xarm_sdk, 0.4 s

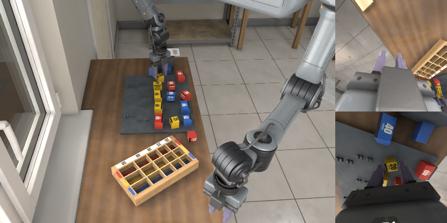R -87 -455 60, 0 0 -100, -94 33 0, 45. L 460 213 204, 0 0 -100, 0 -100 0, 30. Base. Camera 895 374 946, -59 -46 -66, -63 78 1
right.set_servo_cartesian([-86.7, -455.5, 59.7, -179.9, 0.2, -109.5])
right.set_gripper_position(408)
left.set_servo_cartesian([460.2, 213.3, 204.1, -179.9, -0.1, 0.2])
left.set_gripper_position(274)
base.move(0.0, 0.0, 0.0)

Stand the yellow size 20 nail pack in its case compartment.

right.set_servo_cartesian([-87.6, -455.5, 51.5, -180.0, 0.0, -109.5])
right.set_gripper_position(353)
base.move(0.0, -0.2, 0.0)
